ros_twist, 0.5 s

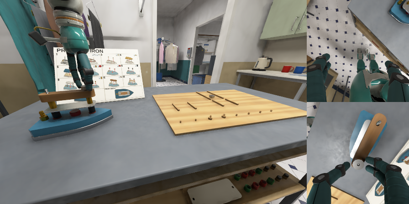R 532 -190 139, 0 1 -100, 100 -6 0, 36, tips 0 -27 146, 12 26 147, -12 26 147. L 338 155 307, 0 0 -100, 0 -100 0, 126, tips 0 75 145, 12 -74 147, -12 -74 147. Base. Head -52 23. Camera 165 -73 213, 57 -72 -39, -78 -62 0

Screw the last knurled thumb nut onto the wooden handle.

right_twist: {linear: {x: -0.026, y: -0.050, z: 0.059}, angular: {x: 0.00, y: 0.00, z: 0.27}}
right_gripper: {position: 0.036}
right_thumb: {thumb_x: 0.000, thumb_y: 0.000, thumb_z: 0.000}
right_index: {index_x: 0.000, index_y: 0.000, index_z: 0.000}
right_middle: {middle_x: 0.000, middle_y: 0.000, middle_z: 0.000}
left_twist: {linear: {x: 0.000, y: 0.000, z: 0.000}, angular: {x: 0.00, y: 0.00, z: 0.00}}
left_gripper: {position: 0.126}
left_thumb: {thumb_x: 0.000, thumb_y: 0.000, thumb_z: 0.000}
left_index: {index_x: 0.000, index_y: 0.000, index_z: 0.000}
left_middle: {middle_x: 0.000, middle_y: 0.000, middle_z: 0.000}
cmd_vel: {linear: {x: 0.000, y: 0.000}, angular: {z: 0.000}}
head: {pan: 0.00, tilt: 0.00}
